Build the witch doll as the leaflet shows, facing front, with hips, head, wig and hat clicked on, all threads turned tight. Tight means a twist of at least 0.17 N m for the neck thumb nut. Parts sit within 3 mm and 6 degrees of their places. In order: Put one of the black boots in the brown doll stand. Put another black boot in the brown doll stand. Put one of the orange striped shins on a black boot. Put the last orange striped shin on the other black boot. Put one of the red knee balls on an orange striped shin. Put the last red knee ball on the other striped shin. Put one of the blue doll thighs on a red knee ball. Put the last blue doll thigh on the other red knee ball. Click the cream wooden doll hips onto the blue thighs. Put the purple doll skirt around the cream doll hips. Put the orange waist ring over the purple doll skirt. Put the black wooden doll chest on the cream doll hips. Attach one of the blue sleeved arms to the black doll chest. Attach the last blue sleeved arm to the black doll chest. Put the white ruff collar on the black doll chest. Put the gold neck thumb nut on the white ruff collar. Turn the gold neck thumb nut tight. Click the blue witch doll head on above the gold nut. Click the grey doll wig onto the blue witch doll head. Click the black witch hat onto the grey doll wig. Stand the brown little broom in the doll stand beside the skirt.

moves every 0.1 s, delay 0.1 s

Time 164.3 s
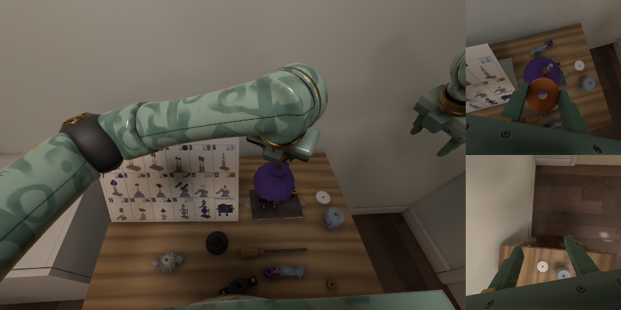C552 R615594330532594512534500406062e633547260 L526589320518590539590501456044e448562302 E497552

hold
L499500500500500499500
hold
hold
hold
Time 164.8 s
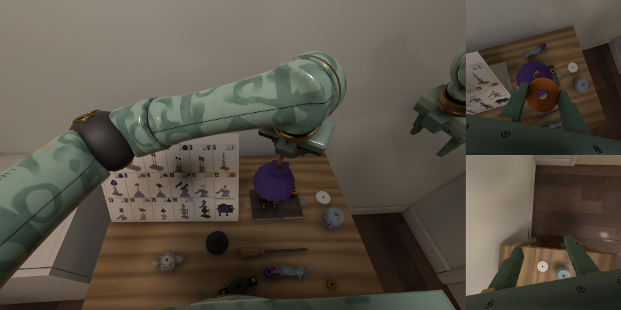C552 R615594330532594512534500406062e634547260 L530588321520590539589500454044e451561302 E497552

L500500514
L501502526e504507497
L502509524
L501517514
L500521505
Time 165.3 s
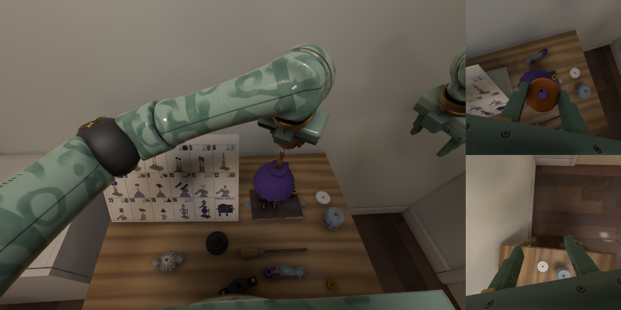C552 R615594330532594512534500406062e633547259 L531590329520590539589500455044e452564301 E497552

L499521501
L500514500
hold
L500500499
hold
